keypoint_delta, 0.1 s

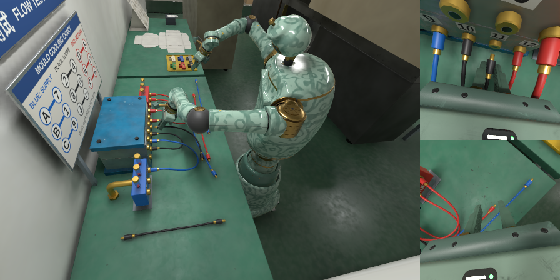R -44 583 1134, -42 88 20, 43 0 90, 34. L -202 732 746, -48 87 -9, -19 0 98, 17. Base. Camera 790, 6 74 67, 100 -9 0

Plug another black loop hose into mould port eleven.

R500500500 L495500499504499484498499517 B500500500
